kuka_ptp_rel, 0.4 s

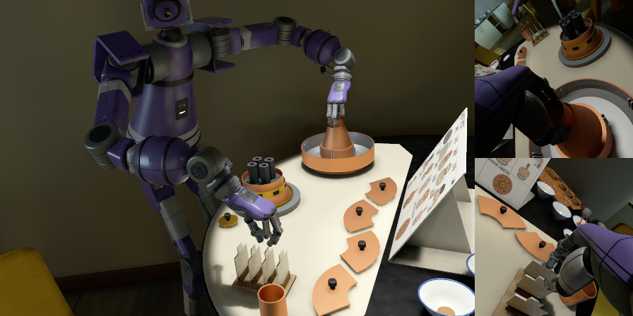R joints 75 43 -59 73 61 -47 6, 636 -241 136, 6 2 -100, 94 34 6, 12, tips 15 35 123, 23 62 125, 6 62 125, -10 40 66. L joints 105 86 -105 91 128 -59 -82, 394 405 172, 0 1 -100, -34 94 1, 42, tips 16 -19 124, 24 -76 125, 6 -76 125, -10 -40 63. Torso joints 473. Base. Camera 1247 -812 712, -70 60 -40, 69 71 -14

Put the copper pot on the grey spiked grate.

R: PTP_REL {A1 -0.12, A2 0.19, A3 0.04, A4 0.15, A5 0.11, A6 0.09, A7 -0.05}
R: GRIP(7.2)
R: SET_thumb({thumb_x -0.5, thumb_y -5.5, thumb_z 2.4})
R: SET_index({index_x 1.1, index_y 0.4, index_z 0.9})
R: SET_middle({middle_x 0.0, middle_y 0.1, middle_z 0.9})
R: SET_ring({ring_x 0.0, ring_y 0.0, ring_z 1.7})
L: PTP_REL {A1 1.77, A2 1.47, A3 2.18, A4 2.05, A5 -1.83, A6 -2.75, A7 3.31}
L: GRIP(27.2)
L: SET_thumb({thumb_x -0.5, thumb_y -1.9, thumb_z -0.5})
L: SET_index({index_x 0.2, index_y 2.7, index_z -0.4})
L: SET_middle({middle_x 0.0, middle_y 3.5, middle_z -0.7})
L: SET_ring({ring_x 0.0, ring_y 0.0, ring_z -2.9})
